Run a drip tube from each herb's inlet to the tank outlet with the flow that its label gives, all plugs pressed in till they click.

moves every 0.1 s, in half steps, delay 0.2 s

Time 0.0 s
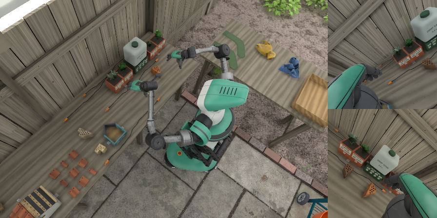C565 R546825497501600500420500560096t515488623i521606624m504606625r487607622l472604602e634812519 L484810427499600500580501440096t515512623i521394624m504394625r487393622l472396602e511811343

hold
B501502499
B502509497
B504518493
B506527490
B508536487
L494502494 B509544484
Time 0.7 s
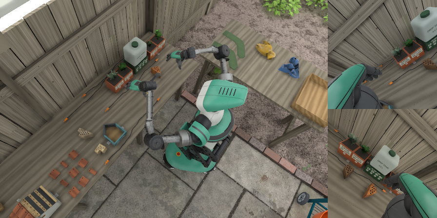C565 R543825495500600500421500562096t515488623i521606624m504606625r487607622l472604602e631812514 L480810425499600500579501439096t515512623i521394624m504394625r487393622l472396602e505811341

B511550481
B513555479
B514560477
B515565475
B516568474
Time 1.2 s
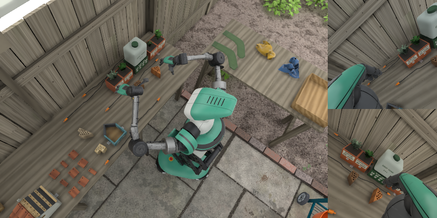C565 R528825482500600500426500567096t515488623i521606624m504606625r487607622l472604602e618812495 L460810417499600500575501434096t515512623i521394624m504394625r487393622l472396602e480811331

B516569474
B516569474
B516569474
B516567474
B515563476
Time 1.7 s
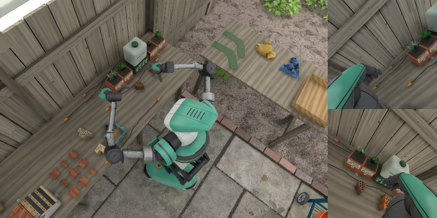C565 R507825467501600500433500574096t515488623i521606624m504606625r487607622l472604602e598812472 L433810409499600500568501427096t515512623i521394624m504394625r487393622l472396602e445811322

B513558478
B512553480
B510547482
B509540485
B507532488
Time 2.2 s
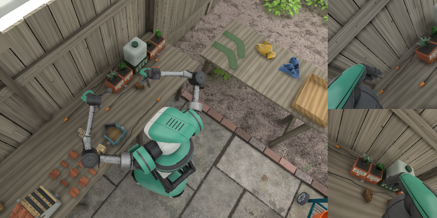C565 R489825456501600500439500579096t515488623i521606624m504606625r487607622l472604602e580812454 L410810404500600501562501421096t515512623i521394624m504394625r487393622l472396602e415811317

B505523491
B503514494
hold
hold
hold
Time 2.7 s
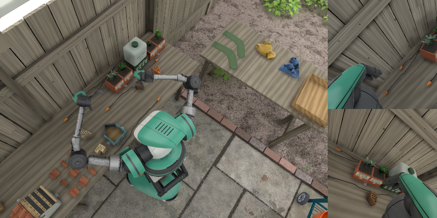C565 R482825453501600500441500581096t515488623i521606624m504606625r487607622l472604602e573812448 L402810403500600501559501420096t515512623i521394624m504394625r487393622l472396602e405811315

hold
hold
hold
hold
hold
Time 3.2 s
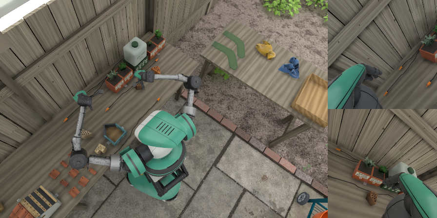C565 R482825453501600500441500581096t515488623i521606624m504606625r487607622l472604602e573812448 L402810403500600500560501420096t515512623i521394624m504394625r487393622l472396602e405811315

hold
R500506500e496512504 L500506500e497512508
R498520502e487536511 L498522502e488544525
R496540504498500498500e481562519 L496540504498500498500e481574537
R496554506e481570521 L494554506e481586537
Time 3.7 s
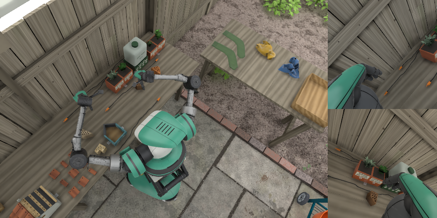C565 R483826453501600500441500581096t515488623i521606624m504606625r487607622l472604602e573812448 L403811403499600500560501420096t515512623i521394624m504394625r487393622l472396602e405812316

R496556504e485570519 L496556506e482586533
R500552500e483570519 L500552500e484582533
R502544498e483568519 L502544498e484576533
R502542498e483564519 L502542498e486574535
R502542498e481564517 L502542498e486566531
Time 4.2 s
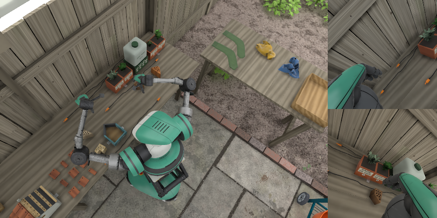C565 R482842454501600499441501581096t515488623i521606624m504606625r487607622l472604602e568834455 L402826404500600500560500420096t515512623i521394624m504394625r487393622l472396602e399837327

R502534498e479560518 L502536498e487552519
R504522496e477552516 L504520496e491534515
R504504496502500502500e481530509 L506502494502500502500
R504494496 L506494494
hold
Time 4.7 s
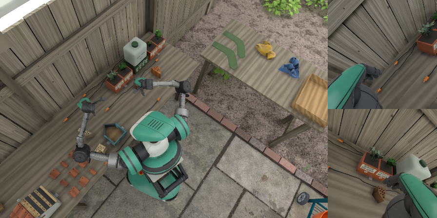C565 R482849453501600500441501581096t515488623i521606624m504606625r487607622l472604602e563848459 L402834404500600500560500420096t515512623i521394624m504394625r487393622l472396602e397849332

hold
hold
hold
Ri499500500m500495500r500499500
Ri497500500m500471496r500482501l500495503
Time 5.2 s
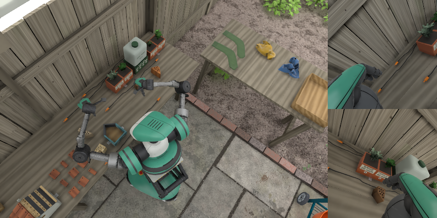C565 R482849453501600500441500581096t515488623i521606624m504606625r487607622l472604602e563847459 L403833403499600501560501420096t515512623i521394624m504394625r487393622l472396602e397849332

Ri495500500m501446477r501452490l503467506
Ri495500500m502446460r502437461l507440489
Rm502467455r502454449l507441460
Rm501488470r502480458l502468454
Rm500499488r501497482l501493468
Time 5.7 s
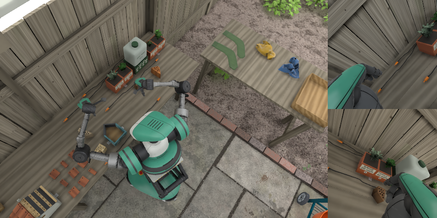C565 R482849453501600500441500581072t515488623i516605624m506546588r489542588l478546593e563847459 L403833403499600501560501420096t515512623i521394624m504394625r487393622l472396602e397849332

Rm500499496l501501491
Rr500500495l501501496
Rr500501496
Rr500500498l500500498
Ri500498501r500500499l500500499
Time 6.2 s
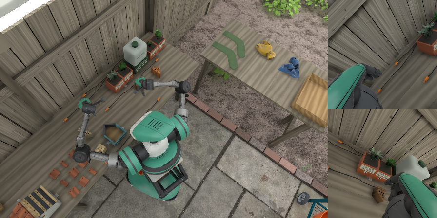C565 R482849453501600500441500581072t515488623i515605624m506543575r490540567l479539561e563847459 L403833403499600501560501420096t515512623i521394624m504394625r487393622l472396602e397849332

R505506512500506500500t500506502i500490502e514498499
R512516533500514500500t500511502e536486493
R522528559500524500500t500511501e552486492
R532540580500532500500t500506501i500495501m500500499e555492490
R535546592500536500500t500523501i501475500m500500497r500501498l500500498e548508495
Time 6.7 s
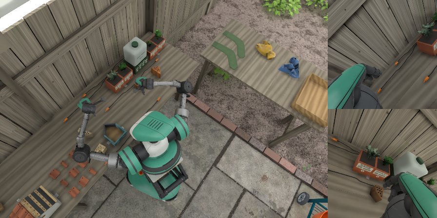C565 R485852460501600500449500586057t515497625i515596626m506543575r490540566l479539560e569845457 L403833403499600501560501420096t515512623i521394624m504394625r487393622l472396602e397849332

R535546594500538500500t500500499i500499500m500501500r500501500l501500500e536514497
R533550594500538500500t501517500i501486500m500500499r500500499l500500499
R533546596500540500500t500489498i499514498m500500502r500500501l500500501
R535546594500538500500m500500501
R535546592502538500500i499512499
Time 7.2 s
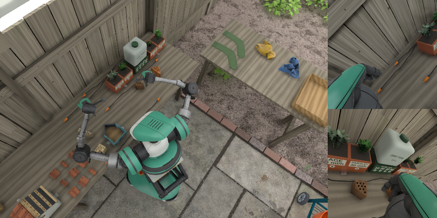C565 R495865484501600499482501598037t516511625i516582627m506543573r490540565l479539559e578849456 L402834404499600501560501420096t515512623i521394624m504394625r487393622l472396602e397849332

R535548592502538500500
R533548594502538500500i500501500
R533548594502538500500
R533548592500538500500
R533546592500538500500
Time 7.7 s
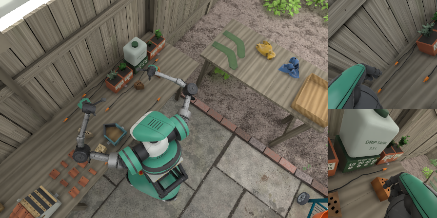C565 R505877509501600499516501599055t515499624i515594625m506544574r490540566l478539560e578854457 L403833403499600501560501420096t515512623i521394624m504394625r487393622l472396602e397849332

R533546592502540500500
R530544586502536500500
R525538574502530500500
R518530559502524502500
R511520541502518502500
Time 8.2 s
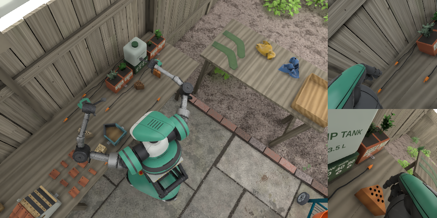C565 R514889532501600499547501588055t515499624i515594625m506544574r490540566l478539560e569857459 L403833403499600501560501420096t515512623i521394624m504394625r487393622l472396602e397849332

R506512524502510500500
R503504510
hold
hold
hold
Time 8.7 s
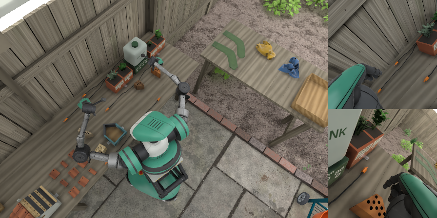C565 R516892538500600500555500584055t515499624i515594625m506544574r490540566l478539560e565858460 L403833403499600501560501420096t515512623i521394624m504394625r487393622l472396602e397849332

hold
hold
R500498498
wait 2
R500500500
R504512500
R508528499
R508542499
R506548500498502502500
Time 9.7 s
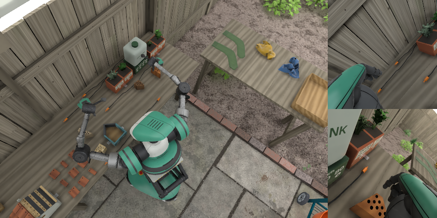C565 R516895538500600500555500584055t515499624i515594625m506544574r490540566l478539560e566859460 L403833403499600501560501420096t515512623i521394624m504394625r487393622l472396602e397849332

R504542498
R500530498500500500500
R500514500
R500504500
hold
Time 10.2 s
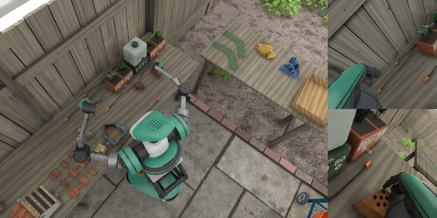C565 R517904538500600500555500583055t515499624i515594625m506544574r490540566l478539560e568862460 L403833403499600501560501420096t515512623i521394624m504394625r487393622l472396602e397849332

hold
R500500498t500505499i500495498
Rt500507497
Rt500507496i500494495
Rt500505493i500494492
Rt500503494
Rt500504492i500496492
